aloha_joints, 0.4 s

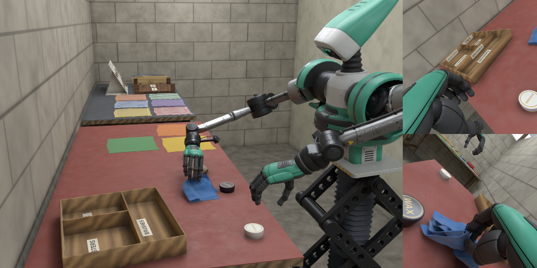R joints 56 47 -64 68 134 -64 -99, 529 -173 52, 11 43 -90, 0 90 43, 0, tips 14 45 121, 22 60 126, 5 60 126, -13 54 121, -28 55 110. L joints 30 114 -44 129 112 -16 -7, 407 314 185, 11 -21 -97, -93 34 -17, 42, tips 15 -19 124, 21 -75 125, 4 -75 125, -12 -76 122, -28 -78 109. Torso joints 278. Base. Camera 741 1238 641, -15 -95 -28, -99 16 0
[0.520, 1.986, -0.767, 2.258, 1.960, -0.287, -0.115, 0.43, 0.015, -0.019, 0.124, 0.021, -0.075, 0.125, 0.004, -0.075, 0.125, -0.012, -0.076, 0.122, -0.028, -0.078, 0.109, 0.981, 0.829, -1.124, 1.186, 2.339, -1.111, -1.726, 0.00, 0.014, 0.045, 0.121, 0.022, 0.060, 0.126, 0.005, 0.060, 0.126, -0.013, 0.054, 0.121, -0.028, 0.055, 0.110, 0.278, 0.000, 0.000, 0.000]

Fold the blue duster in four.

[0.520, 1.987, -0.766, 2.258, 1.960, -0.287, -0.115, 0.44, 0.015, -0.018, 0.124, 0.021, -0.076, 0.125, 0.004, -0.075, 0.125, -0.012, -0.076, 0.122, -0.028, -0.078, 0.109, 0.965, 0.787, -1.094, 1.027, 2.374, -1.226, -1.812, 0.00, 0.018, 0.060, 0.114, 0.020, 0.046, 0.120, 0.005, 0.052, 0.122, -0.013, 0.055, 0.122, -0.028, 0.055, 0.110, 0.278, 0.000, 0.000, 0.000]
